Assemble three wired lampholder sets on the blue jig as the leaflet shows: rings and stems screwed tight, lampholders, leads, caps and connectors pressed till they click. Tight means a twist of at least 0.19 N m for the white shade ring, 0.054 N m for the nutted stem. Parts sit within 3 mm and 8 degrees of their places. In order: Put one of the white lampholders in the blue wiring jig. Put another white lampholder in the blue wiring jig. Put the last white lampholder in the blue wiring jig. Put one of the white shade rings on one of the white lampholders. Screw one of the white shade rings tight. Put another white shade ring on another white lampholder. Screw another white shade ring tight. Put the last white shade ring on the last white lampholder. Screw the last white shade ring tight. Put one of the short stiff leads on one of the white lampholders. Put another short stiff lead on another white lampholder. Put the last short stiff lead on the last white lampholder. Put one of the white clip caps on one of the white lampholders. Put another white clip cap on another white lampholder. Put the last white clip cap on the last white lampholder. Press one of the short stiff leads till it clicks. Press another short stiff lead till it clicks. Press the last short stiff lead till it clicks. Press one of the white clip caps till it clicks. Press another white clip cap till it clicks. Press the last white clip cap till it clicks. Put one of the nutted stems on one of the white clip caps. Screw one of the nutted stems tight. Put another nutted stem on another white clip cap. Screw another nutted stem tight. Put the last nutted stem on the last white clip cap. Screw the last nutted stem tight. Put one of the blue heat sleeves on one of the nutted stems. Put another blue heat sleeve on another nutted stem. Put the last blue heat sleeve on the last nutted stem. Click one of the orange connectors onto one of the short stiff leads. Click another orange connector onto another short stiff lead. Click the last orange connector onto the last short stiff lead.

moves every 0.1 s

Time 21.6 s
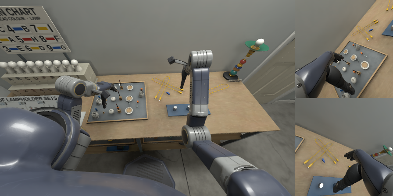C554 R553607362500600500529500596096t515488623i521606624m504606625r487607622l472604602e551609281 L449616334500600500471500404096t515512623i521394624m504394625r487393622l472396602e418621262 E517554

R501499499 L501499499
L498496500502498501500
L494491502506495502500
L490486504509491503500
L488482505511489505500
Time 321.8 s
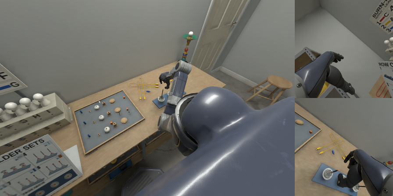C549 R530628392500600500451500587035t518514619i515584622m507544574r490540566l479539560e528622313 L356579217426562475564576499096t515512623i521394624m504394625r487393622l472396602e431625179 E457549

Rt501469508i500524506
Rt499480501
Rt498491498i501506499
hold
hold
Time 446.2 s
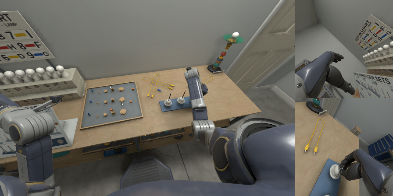C554 R592650371500600501600500499000t514538624i523553625m505551624r490542557l478542551e566618295 L371578297424562518554576465096t515512623i521394624m504394625r487393622l472396602e415623225 E489554

R499499500499515500500
R500499499
hold
R500500499499500500500t503508497i499496498
R500500499499499500500t501503499i500498499m500499499
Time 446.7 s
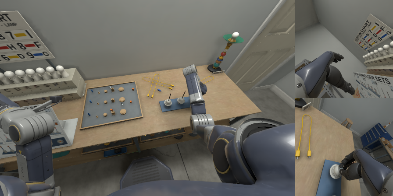C554 R592650371500600500599500486000t514538624i524554625m506551624r490542556l478542550e565615298 L371578297424562518554576465096t515512623i521394624m504394625r487393622l472396602e415623225 E489554

R500499499500495500500t500499500i500501500m500501500
R501500499500476500500t500498500i500502500m500503500
R501500499500455500500t500497500i500503500m500504500e511520463
R500500498500444500500t500496500i500504500m500505500
R499500498500442501500t500496500i500504500m500507501r500500503l500498503
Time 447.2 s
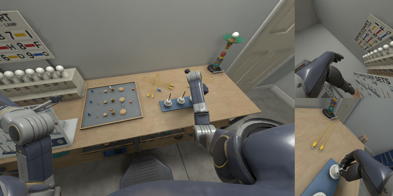C554 R592650371500600499591500542006t514535624i524557625m506555624r490542556l478542550e569623285 L371578297424562518554576465096t515512623i521394624m504394625r487393622l472396602e415623225 E489554

R499499498500443500500t501498500r500499504l500499503
R501499499501445500500i500502500r500498507l501498506e511505476
R501500499501446500500l501499503
R501499499501447501500r500500504l500500502
R501499499500446501500r500500502l500500502e528488505
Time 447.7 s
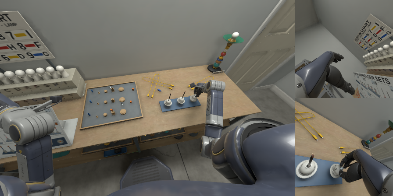C554 R592650371501600500510500599013t515533624i524561625m506560625r490541563l479540556e575625274 L371578297424562518554576465096t515512623i521394624m504394625r487393622l472396602e415623225 E489554

R502500499500445501500m501501500r500500502
R502500499500444501500
R501499499500442501500r500500502l500500502
R500498500500442501500
R499498500500446501500
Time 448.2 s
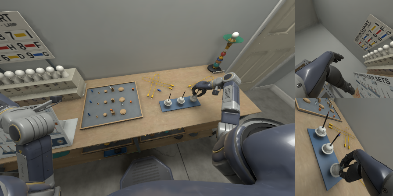C554 R592651371501600500418501558013t515533624i524561625m507561625r490541566l478540559e591610288 L371578297424562518554577465096t515512623i521394624m504394625r487393622l472396602e415623225 E489554

R499498500500452501500l501499501e512453544
R500497499500470501500
R501497499500489501500
R499499498500498500500
hold
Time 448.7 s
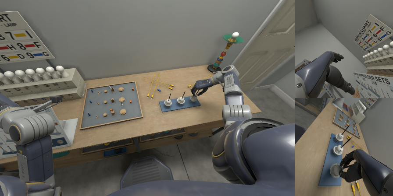C554 R592650371500600501401500514013t515533624i524561625m507561625r490541566l479539560e594597300 L371578297424562518554577465096t515512623i521394624m504394625r487393622l472396602e415623225 E489554

hold
R500499499t500503500i500497500m500497500
R500499499500501500500t500504500i500496500m500495500
R500499499500503500500t500504500i500496500
R500499499500504500500t500504500i500495500m500495500
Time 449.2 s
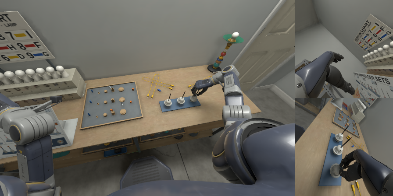C554 R592650371500600500401500517006t515536624i524557625m507557625r490541566l479539560e594598299 L371578297424562518554576465096t515512623i521394624m504394625r487393622l472396602e415623225 E489554

R500499498500508500500t500504500i500495500m500495500
R500500498500514500500t500504500i500495500m499500500
R500501498500530500500t500502499i499500499m499498499
R500501498500546500500t501506498i499499499m499496498r500500498l500500499
R499500498500554500500t502510496i499497498m500494497r500500497l500500497
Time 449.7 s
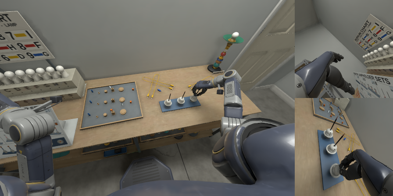C554 R592650371500600500418500558002t515538624i524554625m506556625r490541566l479539560e592609287 L371578297424562518554576465096t515512623i521394624m504394625r487393622l472396602e415623225 E489554

R499500499500557500500t502510496m500494497l501500497
R499500499500556500500i499495498m500493497r500500497
R499500499500555500500t501509497r500500497l501501497e472522478
R499500500500555499500
R499499500500554499500m499494498r500500497l500500498e469513499
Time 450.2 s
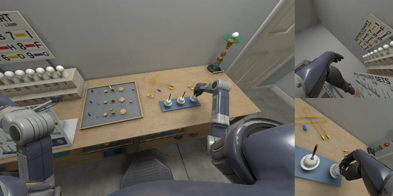C554 R592651371500600499509501600000t515539623i524553625m506555625r491540561l480540555e578624273 L371578297424562518554576465096t515512623i521394624m504394625r487393622l472396602e415623225 E489554

R499499500500554499500m499495498r499500497l500500498e467508510
R500500500500555499500
R500500500500556499500m500496498r500501497l500501498
R501500500500556499500
R501500500500557500500
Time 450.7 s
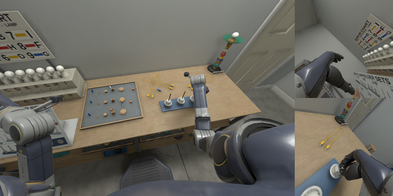C554 R592651371500600500590500544000t515540623i524553625m506554625r490541557l479540552e567623284 L371578297424562518554576465096t515512623i521394624m504394625r487393622l472396602e415623225 E489554

R501500500500557500500r499501499l500501499
R501499499499542499500
R501499499499519500500
Rm500496498r500501499l500501499
R501499498500500500500
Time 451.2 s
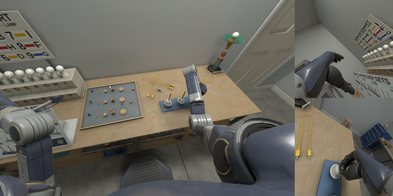C554 R592650371500600500599500485000t515540624i524553624m506554625r490542556l478541551e564616298 L371578297424562518554576465096t515512623i521394624m504394625r487393622l472396602e415623225 E489554

hold
R500499499500500500500
Rr500501500
R500499499500498500500t501507497i499498499m500497498r500500501l500499501
R501499499500496500500t501501499i500502500m500501499r500498503
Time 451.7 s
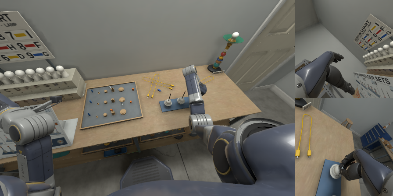C554 R592651371500600499599500487000t515540623i524553625m506554624r490543556l478542551e564616298 L371578297424562518554576465096t515512623i521394624m504394625r487393622l472396602e415623225 E489554

R501500499500481500500t500495501i500506501m500506501r500498506l501497505
R501500499500459501500t500494501i501507501m500507501r500498508l501498508e511520466
R500499498500445501500t500494501i500507501m501506501r500499507
R500499498501442500500i500503500
R500499498501443500500t500499500i499501500m500501500
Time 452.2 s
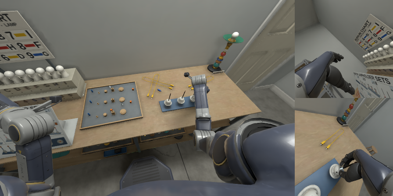C553 R592650371500600499576500565014t515533624i524561625m507561625r490540566l479539559e567624282 L371578297424562518554576465096t515512623i521394624m504394625r487393622l472396602e415623226 E489554

R500500499501444500500e510506474
R500499500501445500500m500499500e525498481
R501499499501446500500e533492490
R502500498500446501500
R501500499500445501500
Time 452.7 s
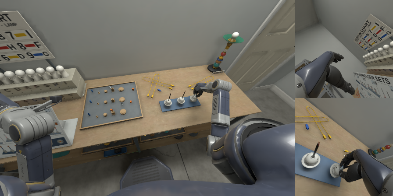C553 R592651371501600499484501599013t515533624i524561625m507561625r490540566l479539559e580623274 L371578297424562518554577465096t515512623i521394624m504394625r487393622l472396602e415623226 E489554

R500499500500444501500
R501499500500443501500
R501498500500443502500
R500498500500445502500
R500498500500449501500
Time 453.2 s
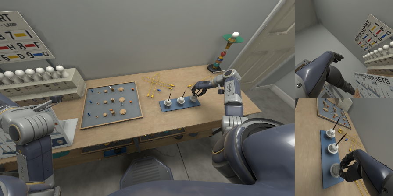C554 R592651371501600500406501535013t515533624i524561625m507561625r490540566l479539559e594606291 L371578297424562518554577465096t515512623i521394624m504394625r487393622l472396602e414623225 E489554

R499497499501466501500
R499497499501486501500
R500498498500497500500
hold
hold
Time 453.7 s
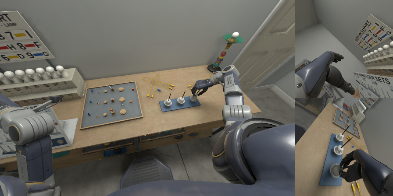C554 R592650371500600500401500515013t515533624i524561625m507561625r490540566l479539559e594597300 L371578297424562518554577465096t515512623i521394624m504394625r487393622l472396602e415623225 E489554

hold
R499500500t500505500i500495500m500495500
R499500499500501500500
R500499499500503500500t500505500i500494500m500495500
R500499499500504500500t501500500i500494500m500494500
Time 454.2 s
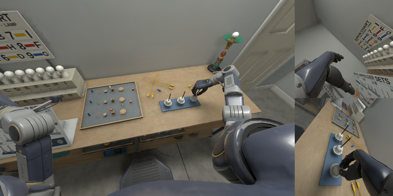C554 R592650371500600500402500517005t515536625i524556626m507557626r490540566l479539559e594598299 L371578297424562518554577465096t515512623i521394624m504394625r487393622l472396602e415623225 E489554

R499499499500508500500t500499500i500494500m500499500
R500500498500514500500t500504499i500498499m499497498
R500500498500530499500t501510497i499498498m499496497r500501498l500500499e499526470
R500500498500546499500t501513496i499498497m499494496r500500497l501500497
R500500498501554500500t501510497i499497498m500494497
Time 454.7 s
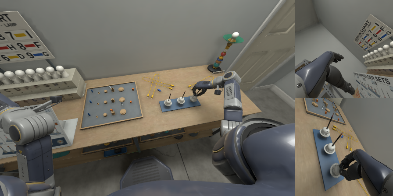C554 R592651371501600500425501566002t515538624i524553625m506557626r490540564l479539557e593609287 L371578297424562518554577465096t515512623i521394624m504394625r487393622l472396602e415623225 E489554

R499499498501556500500t501510497m500493497r500500497
R498499499500556500500t501510497i499496499m500492497r500500497l500500498
R498499499500555500500m499491496l500500498
R499499499500553500500r500500497l500500498
R499499500500552500500l500501498e472511500
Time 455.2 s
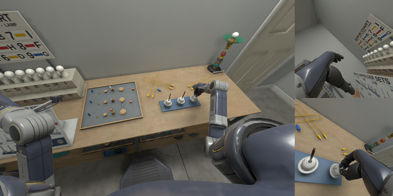C554 R592651371500600500518500598001t514539624i524553625m506557626r490540560l479539554e578624273 L371578297424562518554576465096t515512623i521394624m504394625r487393622l472396602e415623225 E489554

R499499500500552500500e471507511
R499500500500553500500r500501498l500501498
R499500500499555499500
R500500500499556499500
R500500500499557500500r499501499l500501499
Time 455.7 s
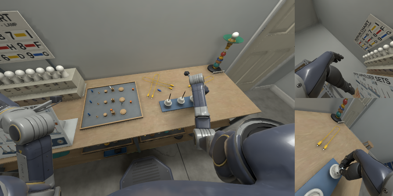C554 R592651371500600500593500536001t514539624i524553625m506556626r490541557l478541552e568623283 L371578297424562518554576465096t515512623i521394624m504394625r487393622l472396602e415623225 E489554

R500499500499558500500
R500499500499545500500
R499499499500521500500r500501499
hold
R500499499500500500500t502506498i499498499m500493497r500501499
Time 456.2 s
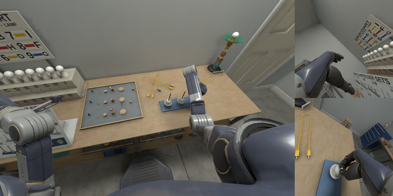C554 R592651371500600500599500485001t514539624i524553625m506557626r490542556l478542551e564616298 L371578297424562518554577465096t515512623i521394624m504394625r487393622l472396602e415623225 E489554

hold
Rt501506498
R500499499500499500500t500503499i500499499m500497498
R500499499500496500500t499500500i500499500m499500500
R500499499501483500500t500499500i500501500m500502500
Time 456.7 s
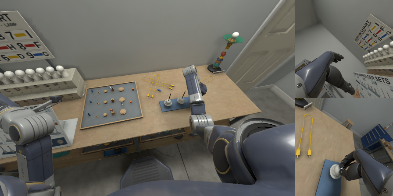C554 R592651371500600499600500491003t514538624i524554625m506557626r490542556l478542551e565616298 L371578297424562518554576465096t515512623i521394624m504394625r487393622l472396602e415623225 E489554

R500499499501461501500t500497500i500502500m500503500e510518467
R500500498500446501500t500496500i500504500m500504500
R500500497500442500500t500496500i500504500m500504500
R500499498501442500500t500498500i500504500r500499502l500499502
R501499499501444500500m500501499r500498506l500499503e509507473
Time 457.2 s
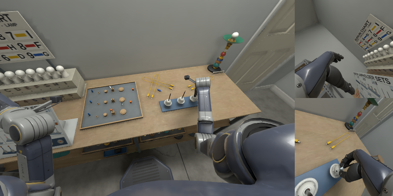C553 R592651371500600499562501579012t514533624i524559625m506562626r490542557l478541552e568625278 L371578297424562518554577465096t515512623i521394624m504394625r487393622l472396602e415623225 E489554

R501499500501446500500r500500505
R501499499501447500500i500501500m500499499r500499503l501499505e521496493
R501499499501446500500r500500502l501499504
R502499499501445501500r500500502l501499504
R502499500500444501500r500501503
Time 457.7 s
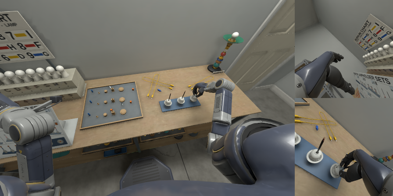C553 R592651371501600500466501594012t514533624i524560625m506561625r490541563l479539558e580622276 L371578297424562518554576465096t515512623i521394624m504394625r487393622l472396602e415623225 E489554

R502499500500443501500r500500502
R501499500500442501500r500500502l500500501
R500498499500445501500
R499497499500449501500r500499501
R500497499500463501500r500499501e508461535
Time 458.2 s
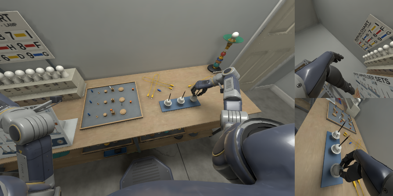C554 R592651371500600500402500522012t514533624i524560625m506561625r490541566l479539559e593602296 L371578297424562518554577465096t515512623i521394624m504394625r487393622l472396602e415623225 E489554

R500497499500484501500
hold
R499499499
R500499499501500500500
hold
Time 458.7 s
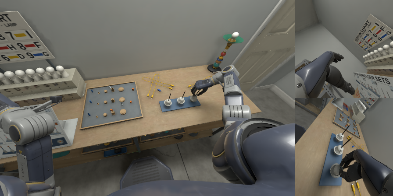C554 R592651371500600501401500515012t514533624i524560625m506561625r490540566l479539559e594597300 L371578297424562518554577465096t515512623i521394624m504394625r487393622l472396602e415623225 E489554

R499500499500500500500i500501500
Rt501504500i500497500m500496500
R500499499500501500500
R500499499500502500500t500504500m500496500
R500499499500503500500t500504500i500496500m500496500
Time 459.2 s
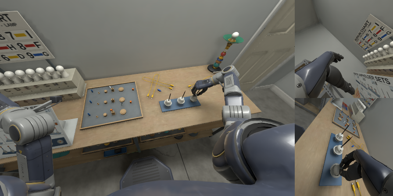C554 R592651371500600500401500516006t515537624i524558625m506557625r490540566l479539559e594598299 L371578297424562518554577465096t515512623i521394624m504394625r487393622l472396602e415623225 E489554

R500499499500506500500t500499500m500495500
R500499499500511500500i500496501m501500500
R500500499500524500500i500496500m500501499
R500501498500540499500t500501500m500498499
R499500498500551499500t500506499i499498499m500496499r500500499
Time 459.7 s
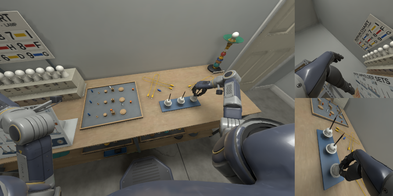C554 R592651371501600500420501559004t515536624i524553626m506557626r490540566l479539559e592608289 L371578297424562518554576465096t515512623i521394624m504394625r487393622l472396602e415623225 E489554

R499499498500556500500t501510497i498497498m500494498r500500497l500500497
R499499499501556500500t501512496i498496498m499492497l501500497
R499499499500555500500r500500497
R499499499500554500500r500500497l501501498
R499499500500554500500l501500498
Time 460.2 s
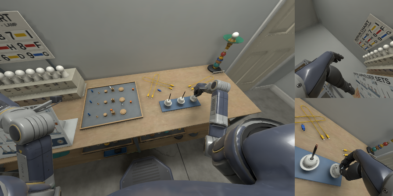C554 R592651371500600500511500599001t515539624i523553625m506556626r490540562l479540556e577624274 L371578297424562518554576465096t515512623i521394624m504394625r487393622l472396602e415623225 E489554

R499499500500554500500r500500497l500500498e469508506
R500499500500553500500r500500497l500500498
R499499500499552499500
R500499500499554499500i499495498r500501497l500501498
R500499500500556500500
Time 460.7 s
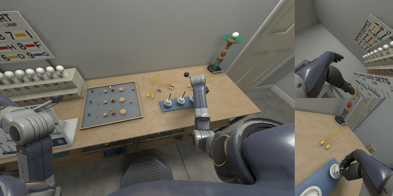C554 R592651371500600500590500544001t515539624i523553625m505556626r490540558l479540553e567624282 L371578297424562518554576465096t515512623i521394624m504394625r487393622l472396602e415623225 E489554

R501499500500557500500
R500499500500552500500r500501499l500501499
R500499500500531500500
R500499499500510500500
Rt501508497i499496498m501494497r499501499l500501499
